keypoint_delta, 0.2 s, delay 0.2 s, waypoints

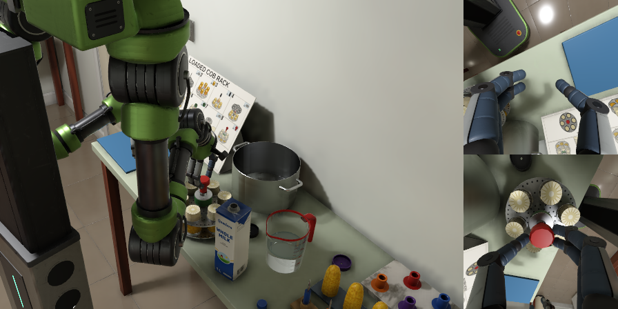R -56 877 1132, 0 100 -1, -53 -1 -84, 35, tips 0 -26 146, 12 27 147, -12 26 146. L -272 897 1309, 0 100 0, -11 0 99, 48, tips 0 33 145, 12 -32 146, -12 -32 147. Base. Camera 1902, 2 57 82, 100 -3 0

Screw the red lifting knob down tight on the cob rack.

R501500500485500488514500516t500524491i500481495m500483494 L500500500501500505501501496t500500500i500500500m500500500 B500500500
